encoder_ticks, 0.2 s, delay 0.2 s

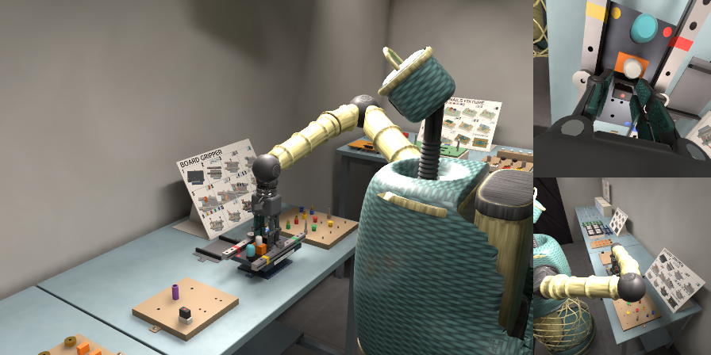R joints 116 42 68 128 -76 -75 -7, 554 -85 77, -1 1 -100, 100 -4 -1, 39. Torso joints 574. Base. Camera -265 1153 783, 52 -79 -32, -83 -55 0
3366,2522,2827,3502,1178,1190,1968,39,574,0,0,2048

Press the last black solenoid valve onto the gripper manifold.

3385,2520,2848,3494,1210,1169,1962,39,575,0,0,2048
